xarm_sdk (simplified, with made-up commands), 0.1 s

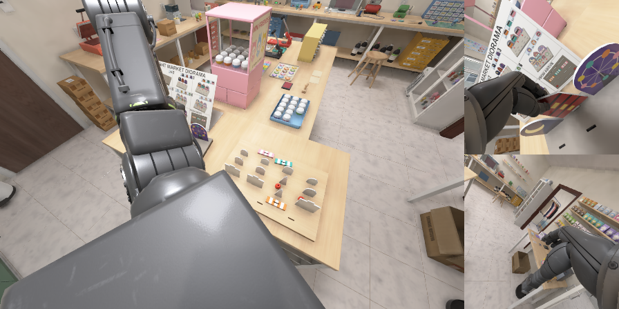R 480 -349 1312, 38 0 -92, 92 0 38, 81, tips 13 -10 103, 18 89 104, 3 90 105, -11 90 102, -24 88 86. L 203 715 955, -14 24 -96, -79 -61 -3, 1, tips 13 -32 104, 21 -45 106, 6 -46 105, -8 -35 50, -18 -34 45. Base. Head 57 54. Camera 92 63 1473, 32 50 -81, 84 -55 0
right.set_servo_cartesian([480.3, -349.0, 1312.2, 157.4, 0.1, 89.8])
right.set_gripper_position(850)
right.move_thumb(12.6, -10.4, 103.3)
right.move_index(17.7, 89.0, 104.3)
right.move_middle(3.3, 89.7, 105.3)
right.move_ring(-10.5, 89.9, 102.2)
right.move_little(-23.7, 87.9, 85.7)
left.set_servo_cartesian([202.6, 714.9, 955.3, -178.0, 16.0, -52.1])
left.set_gripper_position(5)
left.move_thumb(13.2, -32.3, 104.4)
left.move_index(20.8, -45.0, 106.1)
left.move_middle(5.5, -45.8, 105.2)
left.move_ring(-8.2, -35.3, 49.6)
left.move_little(-17.7, -33.7, 45.0)
base.move(0.0, 0.0, 0.0)
head.move(56.9, 53.5)

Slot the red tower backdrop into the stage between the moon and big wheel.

right.set_servo_cartesian([480.1, -349.0, 1312.3, 157.4, 0.0, 89.8])
right.move_thumb(12.5, -10.3, 103.3)
right.move_ring(-10.6, 89.9, 102.2)
left.set_servo_cartesian([202.3, 715.2, 953.4, -177.8, 15.8, -52.0])
left.set_gripper_position(0)
left.move_thumb(14.5, -38.3, 102.5)
left.move_index(19.3, -41.5, 104.4)
left.move_middle(5.2, -43.4, 103.9)
left.move_ring(-8.3, -35.0, 49.8)
left.move_little(-17.1, -33.2, 45.4)
head.move(56.8, 53.5)
